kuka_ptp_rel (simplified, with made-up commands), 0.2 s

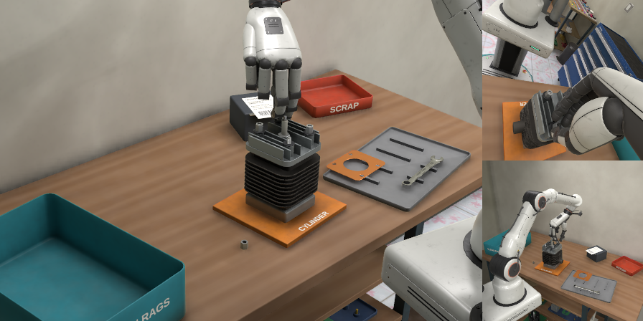R joints -13 36 72 -28 131 164, 553 163 213, 0 -1 -100, -94 34 0, 8, tips 21 51 176, 33 80 178, 9 81 178, -14 57 94, -31 55 85. Torso joints 508. Base. Camera -660 964 904, 75 -44 -49, -49 -87 2

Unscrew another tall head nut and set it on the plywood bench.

PTP_REL {A1 0.33, A2 0.08, A3 0.65, A4 1.68, A5 -1.52, A6 1.65}
GRIP(1.3)
SET_thumb({thumb_x 0.1, thumb_y 2.3, thumb_z 0.0})
SET_index({index_x 0.1, index_y -2.8, index_z 0.1})
